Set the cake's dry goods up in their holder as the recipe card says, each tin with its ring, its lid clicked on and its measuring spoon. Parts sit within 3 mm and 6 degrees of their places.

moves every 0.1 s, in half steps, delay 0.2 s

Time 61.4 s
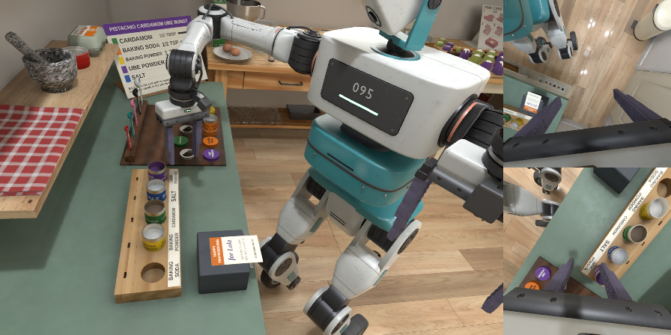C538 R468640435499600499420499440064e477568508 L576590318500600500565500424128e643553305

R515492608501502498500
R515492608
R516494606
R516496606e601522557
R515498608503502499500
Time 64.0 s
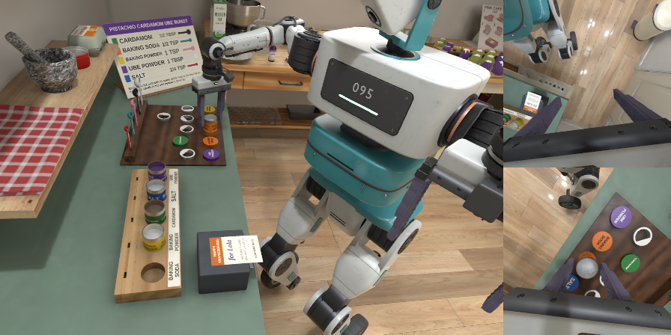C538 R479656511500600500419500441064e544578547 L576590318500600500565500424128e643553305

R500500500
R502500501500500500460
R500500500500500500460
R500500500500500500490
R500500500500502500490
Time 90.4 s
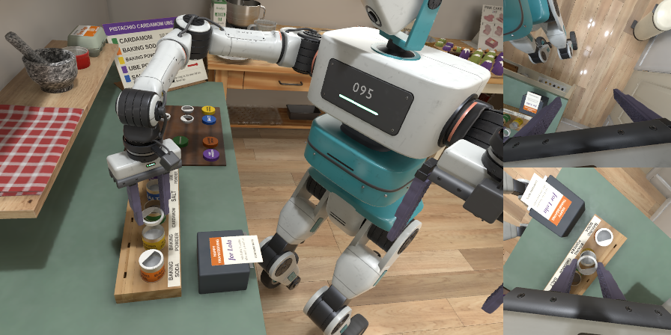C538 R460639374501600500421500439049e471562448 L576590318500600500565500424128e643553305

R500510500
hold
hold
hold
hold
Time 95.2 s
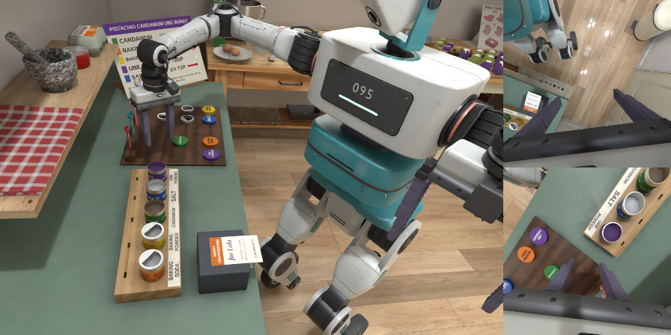C538 R444645461500600499421500438061e486569521 L576590318500600500565500424128e643553305

R480508606
R481508605500498500500e543514530
R481510605e538516526
R481512605e532514521
R483514606
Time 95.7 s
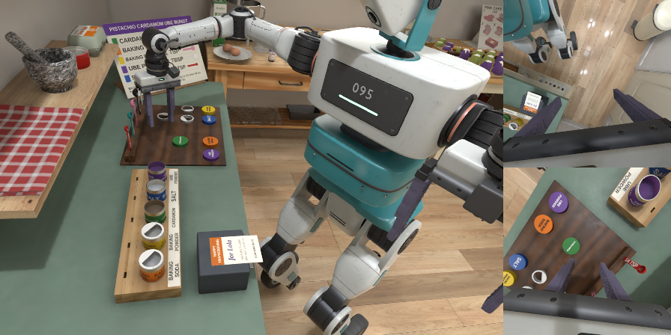C538 R439647491500600499422499437061e499572533 L576590318500600500565500424128e643553305

R482516603
R481522600
R484526595
R488530577
R490532555
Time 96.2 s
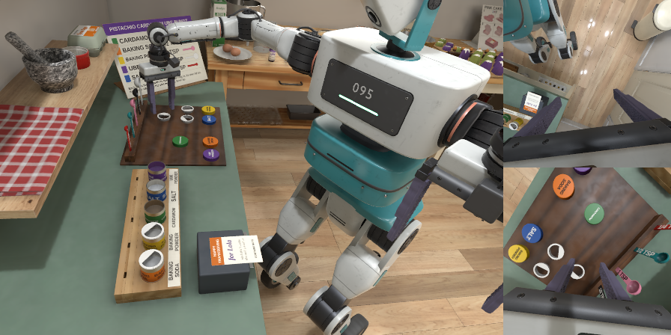C538 R434652519501600498422500437061e506574537 L576590318500600500565500424128e643553305

R494528530
R496520512e499506497
R498510504
R500504500502500501500
hold
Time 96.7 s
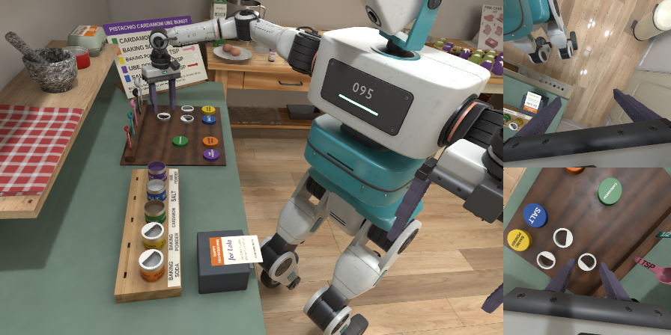C538 R432659530500600499422500437061e505575536 L576590318500600500565500424128e643553305

hold
hold
R500508500
R498516499
R498524499
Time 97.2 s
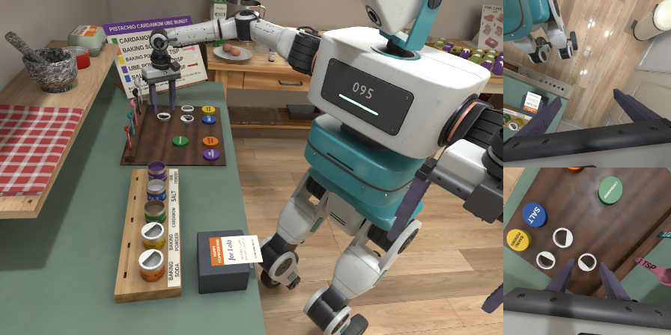C538 R432660530500600500422500437061e505575536 L576590318500600500565500424128e643553305

R498526499500500500492
R500522500
R500514500
hold
hold
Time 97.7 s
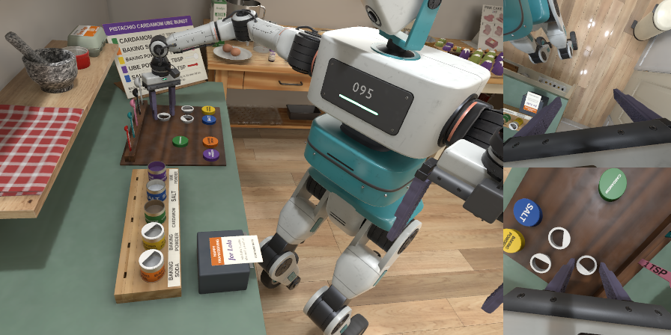C538 R432666530500600500422500437061e503574535 L576590318500600500565500424128e643553305

R500500500500500500460
R500500500500500500460
R500500500500500500490
R500500500500500500490
R500500500500500500490
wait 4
R501490494
R503480481
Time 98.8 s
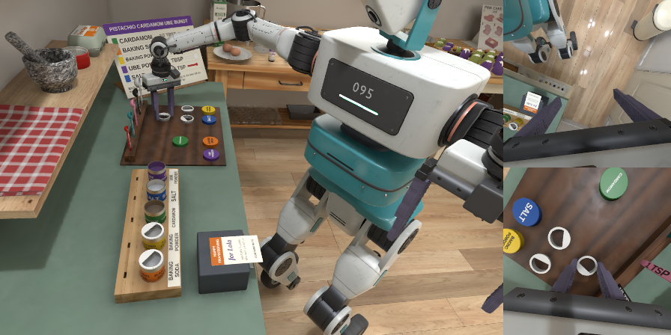C538 R432666530500600500422500437048e503574535 L576590318500600500565500424128e643553305

R509476455
R513476426
R516474405
R518474397e494504495
R519474395
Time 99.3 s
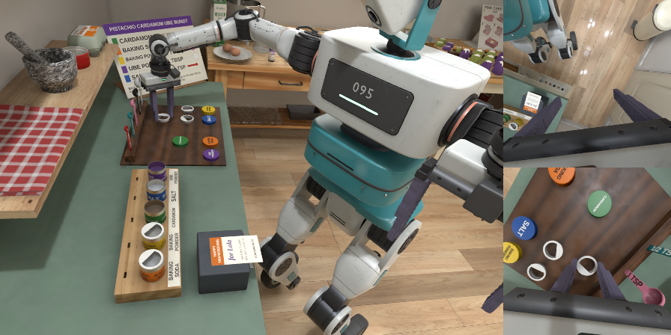C538 R434660517500600500422500437048e504574536 L576590318500600500565500424128e643553305

R517474394
R519476395
R519474395
R519474395
R519474395
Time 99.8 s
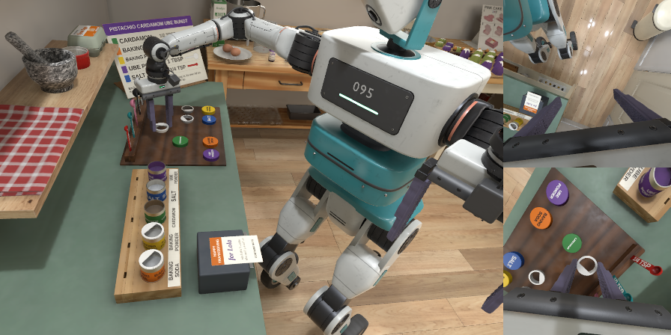C538 R439653488500600500422500437048e499573533 L576590318500600500565500424128e643552305

R517474394
R517474394
R519476395
R519476395
R519474395
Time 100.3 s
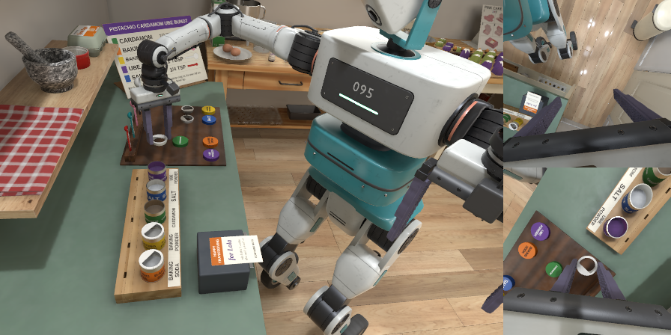C538 R444646459500600500422500437048e487569522 L576590318500600500565500424128e643552305

R517474394e456476427
R517474394e461470422
R517474394
R519476395
R519480395
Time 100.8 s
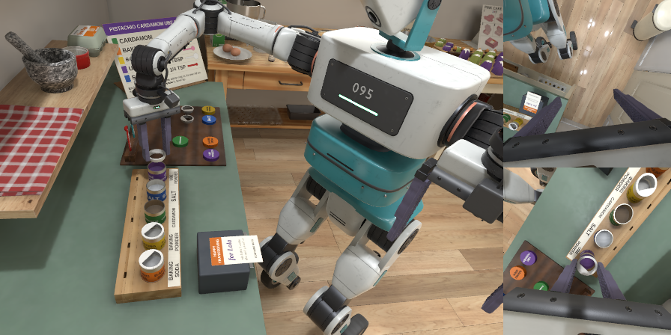C538 R449639430500600500422500437048e475562502 L576590318500600500565500424128e643553305

R516484396
R516492401
R514508413
R512522432
R506536461
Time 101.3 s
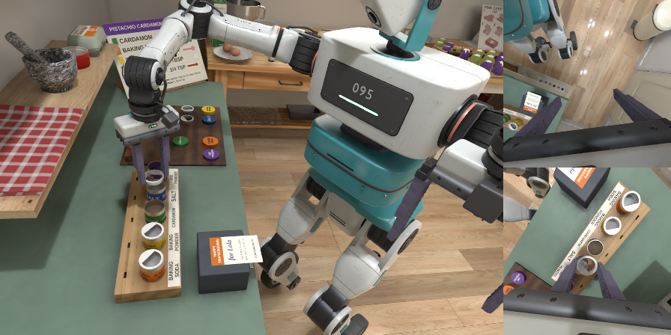C538 R454635402501600501422501437048e468558477 L576590318500600500565500424128e643553305

R501542485
R499534497
R500520500
R500510500
R500504500
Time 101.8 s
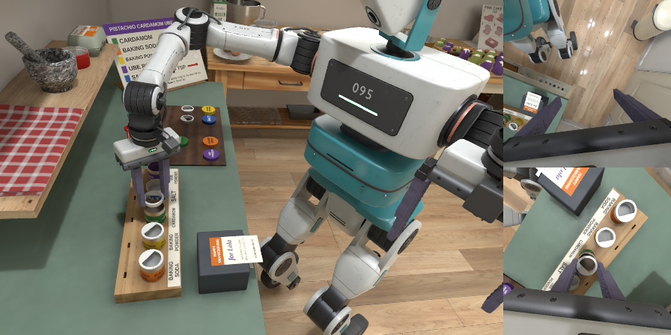C538 R456644394500600500422500437048e468562467 L576590318500600500565500424128e643553305

hold
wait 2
R500502500e501492498
R501506498
R501510498
R500512500
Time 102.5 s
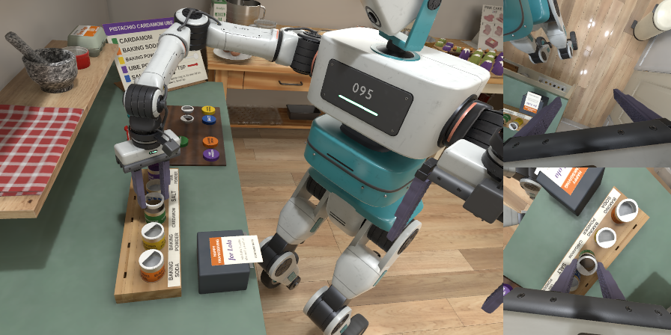C538 R456645394500600500422500437048e468562467 L576590318500600500565500424128e643553305

R500512500
R500512500
R500512500
R500510500
R500510500
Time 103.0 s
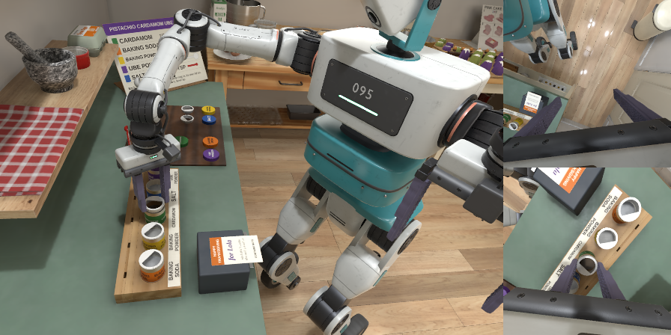C538 R456648394500600500422500437048e468563466 L576590318500600500565500424128e643553305

R500508500
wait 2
R499502502500500500514
R499500502500500500513
hold
R500500500
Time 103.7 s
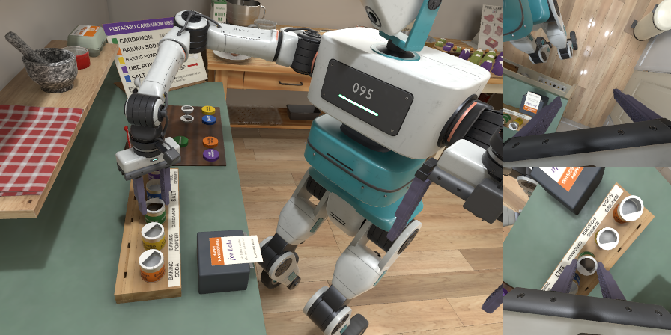C538 R456650394500600500422500437048e468564466 L576590318500600500565500424128e643553305

hold
hold
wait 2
R499486502
R500472509
R500466536
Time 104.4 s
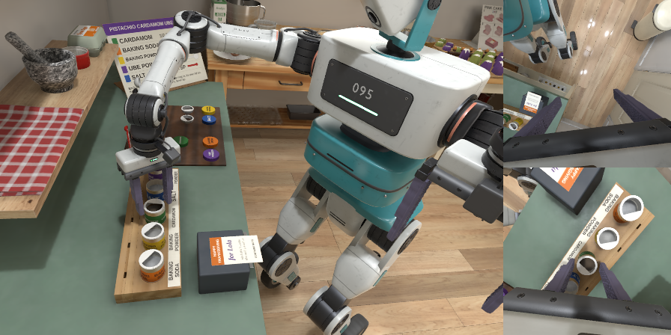C538 R456650394500600500422500437061e467564466 L576590318500600500565500424128e643553305

R500468567
R499478591
R499488605
R501496610501498498500
R501500610
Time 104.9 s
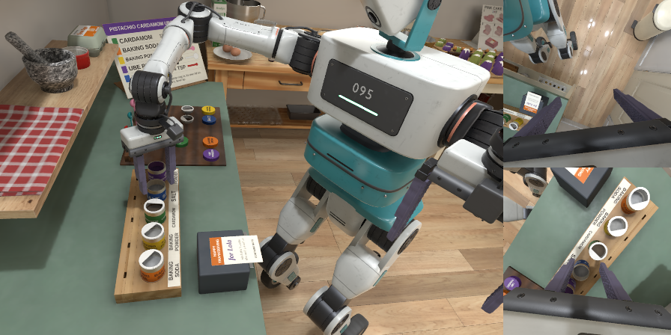C538 R455642407500600499422499437061e468561481 L576590318500600500565500424128e643553305

R499504609
R499504609
R499506609
R501508610
R501508610
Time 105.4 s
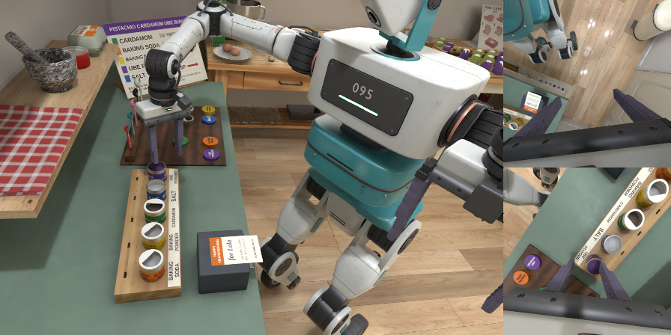C538 R455642438500600499423500437061e478565509 L576590318500600500565500424128e643553305

R499508609
R499510609502498501500
R499510609e572530552
R499510609
R500510607
